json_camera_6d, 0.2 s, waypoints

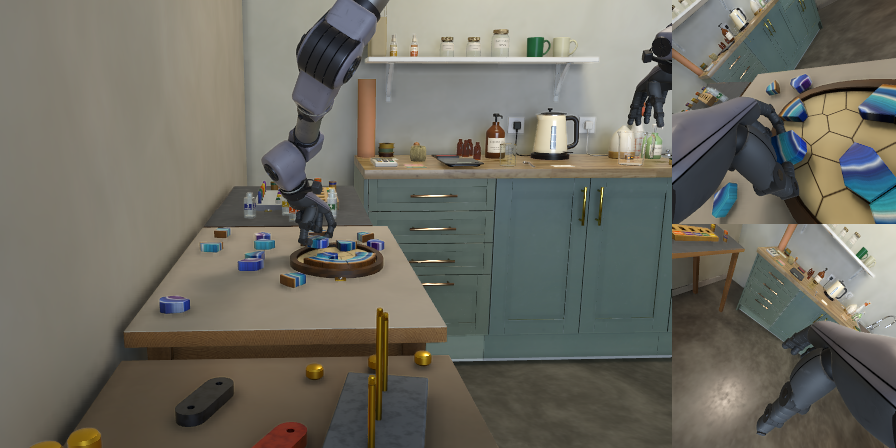R 748 -247 1560, 0 98 20, -5 -20 98, 96, tips 15 -12 123, 26 105 124, 5 106 125, -16 106 122, -40 102 103. L -46 46 1493, 0 98 20, -52 17 -84, 23, tips 15 -21 109, 23 -72 110, 5 -45 63, -12 -43 56, -28 -40 51. Base. Camera 375, 0 -98 -20
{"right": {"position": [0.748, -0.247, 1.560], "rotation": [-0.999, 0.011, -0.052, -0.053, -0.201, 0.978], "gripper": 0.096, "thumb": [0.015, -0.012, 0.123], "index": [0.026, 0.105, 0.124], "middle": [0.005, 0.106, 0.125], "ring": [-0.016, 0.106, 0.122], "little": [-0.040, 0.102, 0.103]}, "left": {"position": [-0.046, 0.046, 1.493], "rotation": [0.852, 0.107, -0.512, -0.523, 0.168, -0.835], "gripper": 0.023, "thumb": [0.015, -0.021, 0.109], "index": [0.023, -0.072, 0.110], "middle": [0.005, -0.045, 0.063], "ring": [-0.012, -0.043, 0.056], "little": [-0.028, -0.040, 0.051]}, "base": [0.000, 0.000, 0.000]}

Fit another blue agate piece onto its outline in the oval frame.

{"right": {"position": [0.748, -0.247, 1.560], "rotation": [-0.999, 0.011, -0.053, -0.054, -0.201, 0.978], "gripper": 0.096, "thumb": [0.015, -0.012, 0.123], "index": [0.026, 0.105, 0.124], "middle": [0.005, 0.106, 0.125], "ring": [-0.016, 0.106, 0.122], "little": [-0.040, 0.102, 0.103]}, "left": {"position": [-0.046, 0.051, 1.495], "rotation": [0.852, 0.108, -0.513, -0.524, 0.168, -0.835], "gripper": 0.007, "thumb": [0.016, -0.029, 0.106], "index": [0.022, -0.063, 0.106], "middle": [0.005, -0.044, 0.064], "ring": [-0.012, -0.043, 0.056], "little": [-0.027, -0.040, 0.051]}, "base": [0.000, 0.000, 0.000]}
